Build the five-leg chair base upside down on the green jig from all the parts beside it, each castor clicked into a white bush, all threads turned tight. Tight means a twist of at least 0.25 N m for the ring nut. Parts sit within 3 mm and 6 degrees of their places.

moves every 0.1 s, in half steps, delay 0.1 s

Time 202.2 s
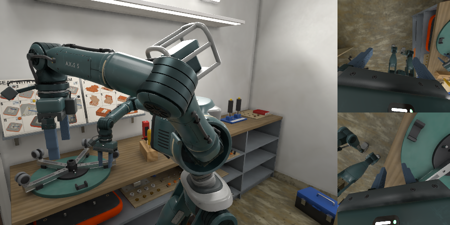C514 R422631483496599488404500528043e449564560 L434553369499600500475500597110e501511335

hold
hold
B498499500
B494498500
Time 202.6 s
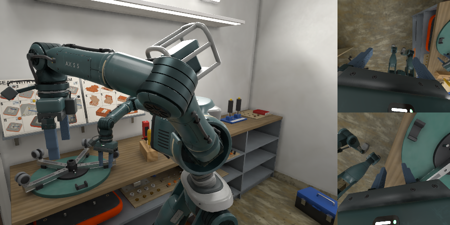C514 R422631483496599488404500529043e449564560 L434553369499600500475500597110e501511335

B489496500
B483493500
B477490500
B471488500
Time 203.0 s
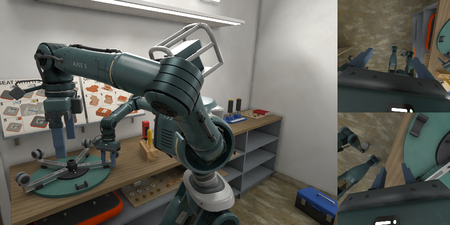C514 R426631485496599488404500529043e453564563 L438553372499600500475500597110e504511338

B466487500
B460484501
B456482501
R499500502 B452481500
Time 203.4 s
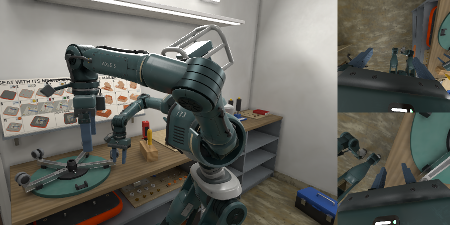C514 R439631495496599488404500529043e466564572 L451553381499600500475500597110e517511348

B448479500
B444478501
B442477501
B439476500
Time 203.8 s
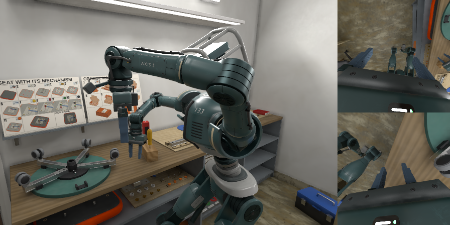C514 R459631510496599488404500529043e485564587 L471553396499600500475500597110e537511363

B437475500
B436474500
B434473501
B433473501
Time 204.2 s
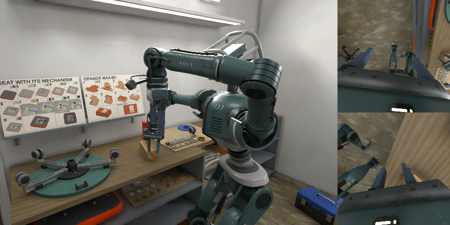C514 R483631528496599488404500529043e509564605 L495553414499600500475500597110e561511381

B434474501
B434474500
B436474500
B436474500
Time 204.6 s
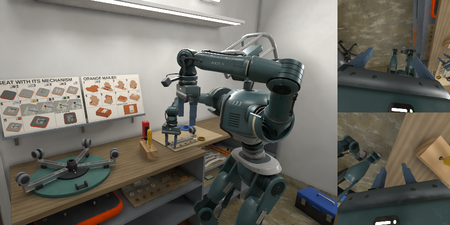C514 R508631547496599488404500528043e534564624 L521553433499600500474500597110e587511400

B438475501
B441477501
B444478500
B448479500
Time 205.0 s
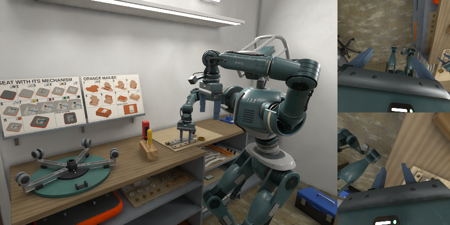C514 R532631564496599488404500528043e558564642 L545553451499600500474500597110e611511417

B453481501
B457483501
B461484500
B465486500
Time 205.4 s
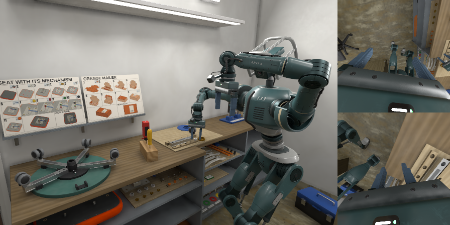C514 R550631578496599488404500528043e576564655 L563553464499600499474500597110e630511431

B471489500
B477491500
B483493500
B489495500
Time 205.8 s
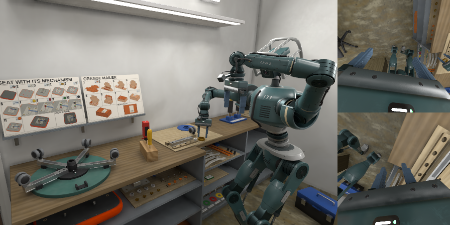C514 R562631587496599488404500528043e588564664 L575553473499600500474500597110e641511440

B494497500
hold
hold
hold
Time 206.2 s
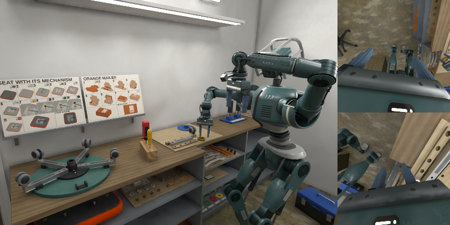C514 R564631589496599488404500528043e591564666 L578553475499600499474500597110e644511442

hold
R499500502500502500495
R498500506500512500500
R495502513498526501500
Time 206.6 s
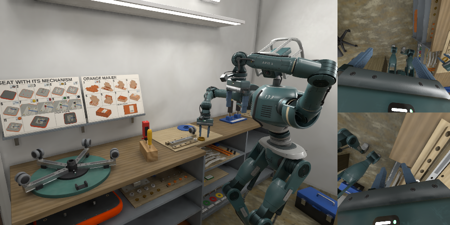C514 R564631589496599488404500529039e590564666 L577553475499600500474500597110e644511442

R490502522498548501500
R488502532498566501500
R484502537497574503500
R484502539497578505500
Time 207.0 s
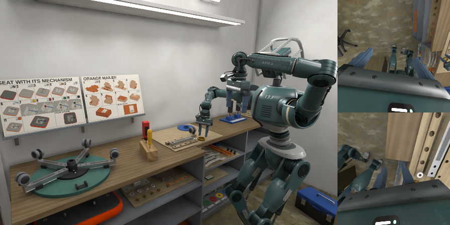C514 R562631594491599488419500559038e595565669 L577553475499600500474500597110e644511442

R485502540497578505500
R485502540497578503500
R483502541499578504500
R483502541498578506500
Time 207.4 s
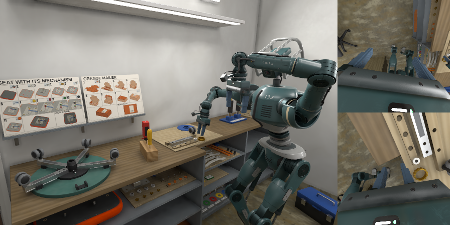C514 R559632603482598494467500594038e600565673 L577553475499600500474500597110e644511442

R485502542500580506500
R487504542501578504500
R487504542501578504500e496494499
R489504543503578505500
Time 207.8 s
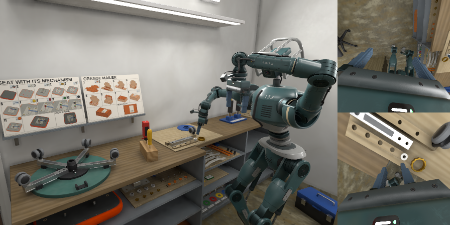C514 R555632612479597506526500597038e602565674 L577553475499600500474500597110e644511442

R489508541503576505500
R490518537503570503500
R494528523501544502500
R497534510499518502500
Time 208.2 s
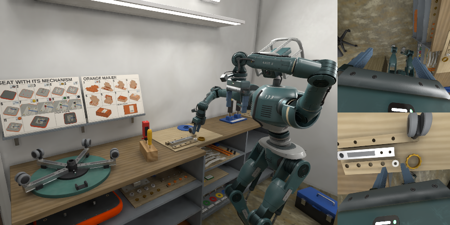C514 R553634621483597519574500567038e600565673 L577553475499600500474500597110e644511442

R501522502500504500500
R500508500
hold
hold
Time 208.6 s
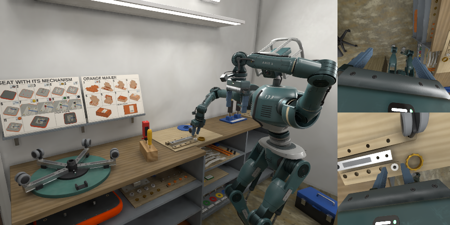C514 R553639622484597521579500561038e600566673 L577553475499600500474500597110e644511442

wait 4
R498500499
hold
hold
hold
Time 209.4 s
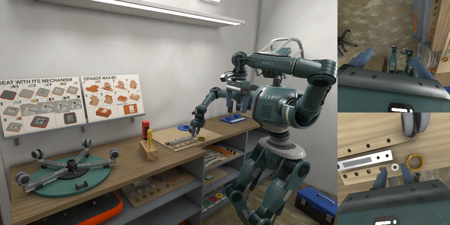C514 R553639622484597520579500561038e599566673 L577553475499600500474500597110e644511442

R500518500
R500536500
R500540500
R499536502
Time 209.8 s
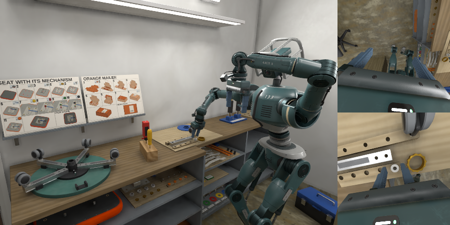C514 R552644622484597521579500561038e599567672 L577553475499600500474500597110e644511442

R500522500
hold
R500500500
hold
R500500500500500500462
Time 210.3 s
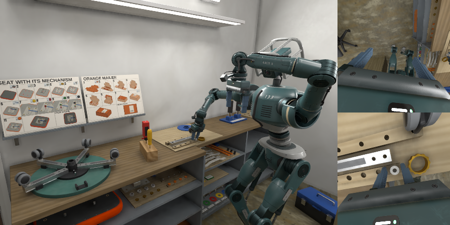C514 R552648622484597521579500561038e598569671 L577553475499600500474500597110e644511442

hold
hold
hold
R500496500
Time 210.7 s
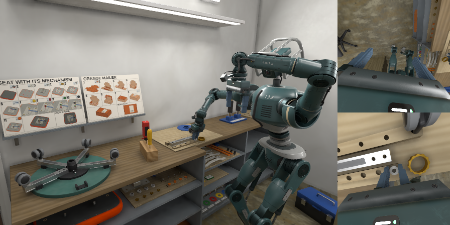C514 R553648622484597521579500561024e598569671 L577553475499600500474500597110e644511442

R500482500
R498466499
R489448495
R476436488501500502500
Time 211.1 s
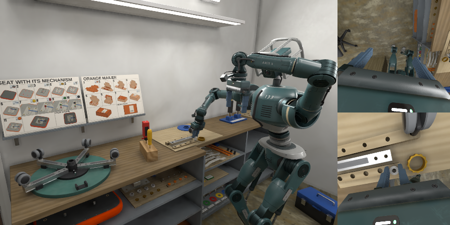C514 R552643622484597521579500561024e599568672 L577553475499600500474500597110e644511442

R446450476505502503500e456490470
R415472461509502506500
R399484453511500507500
R397488452510500509500
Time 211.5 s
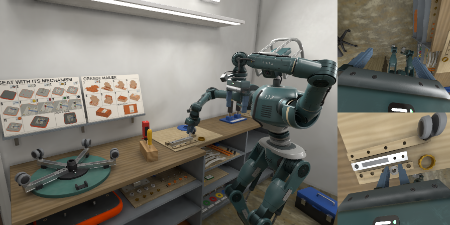C514 R538634615481595525580500561024e590566666 L577553475499600500474500597110e644511442

R397488452510500509500
R399494453508500508500e440502420
R410508458506500508500e450504423
R425522464507500506500
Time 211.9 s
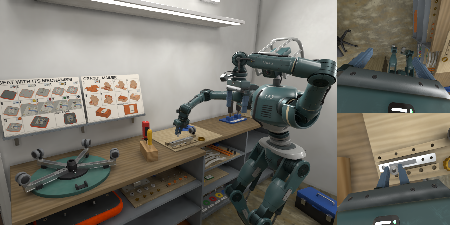C514 R516632605477592531580500560024e575567649 L577553475499600499474500597110e644511442

R458534481
R487538495501498502500
R499526502
hold
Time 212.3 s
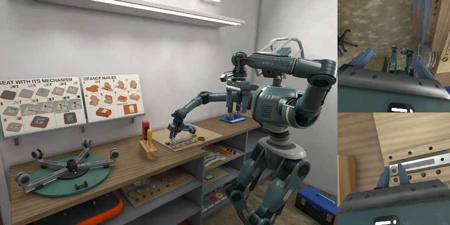C514 R508638601475591534580500560024e570571639 L577553475499600500474500597110e644511442

hold
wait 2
R500504500
R500508500
R502510501
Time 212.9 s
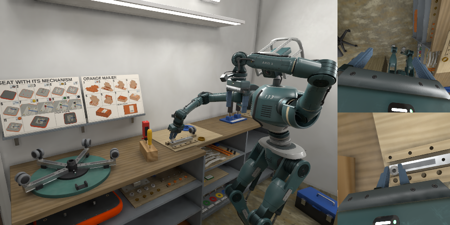C514 R508639601474591534580500560024e570571639 L577553475499600500474500597110e644511442

R502508499
R503506495
R504504493
R506502493497500497500
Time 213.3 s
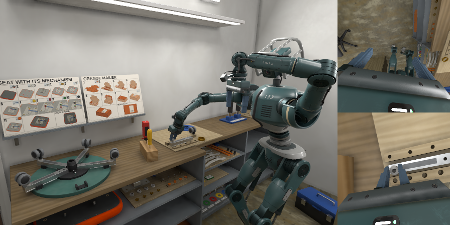C514 R509641601474591534580500560024e570572638 L577553475499600500474500597110e644511442

R503502497493500494500
R499502502486500490500
R497504505481500487500
R497510505485500488500
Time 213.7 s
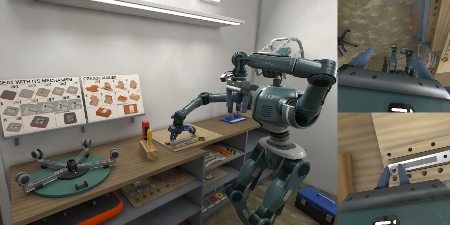C514 R509641600478593528580500561024e570572639 L577553475499600500474500597110e644511442

R498514506492500492500
hold
hold
R501512504500500500500
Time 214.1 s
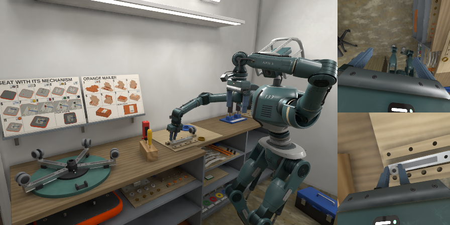C514 R509641601484597520580500560024e571573640 L578553475499600500474500597110e644511442

hold
R501514504
R501526504
R503540505
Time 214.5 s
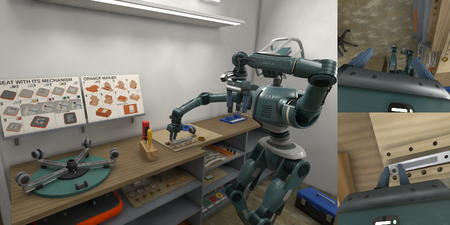C514 R509641601484597520580501561024e571573641 L578553475499600500474500597110e644511442

R505550505501500496500
R507558506502500494500
R507554506
R507538506e499506496
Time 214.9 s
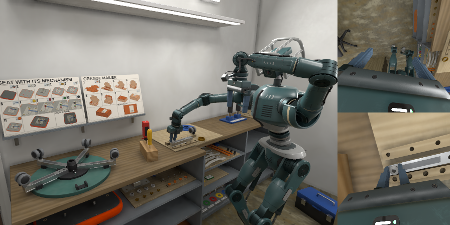C514 R509645601484597520580501560024e571575640 L578553475499600500474500597110e644511442

R503518505
R499500502502500499500
R499496502
hold
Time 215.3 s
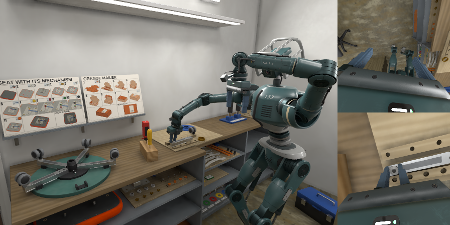C514 R509645601484597520580500560024e571574640 L577553475500600500474500597110e644511442

hold
hold
R500498500500500500529
hold
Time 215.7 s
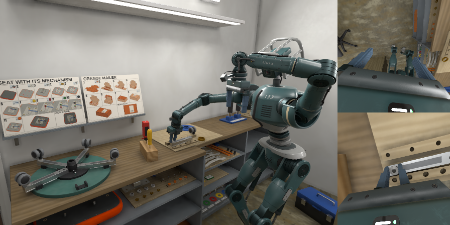C514 R509645601484597521580500560024e571574640 L577553475499600500474500597110e644511442

hold
hold
hold
hold
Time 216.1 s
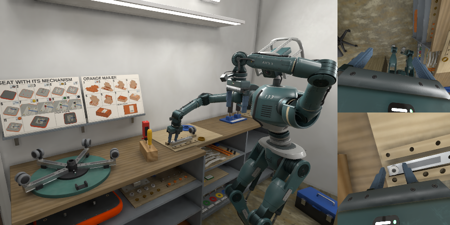C514 R509645601484597520580500560051e571574640 L577553475499600500474500597110e644511442

R500498500
R500484500
R503468503
R518454519
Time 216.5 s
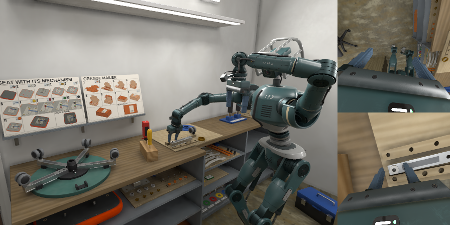C514 R509642601484597521580500560053e571573640 L577553475499600500474500597110e644511442

R534446538498500499500
R552456561499500498500
R565470575497500497500
R570478578497500497500e569478584
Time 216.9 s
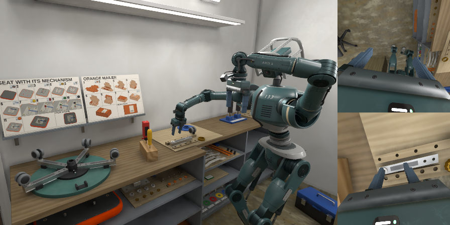C514 R518632611485597520580500560053e577569651 L577553475499600500474500597110e644511442

R572478579
R572478581497498495500
R570478580
R572478581497500497500
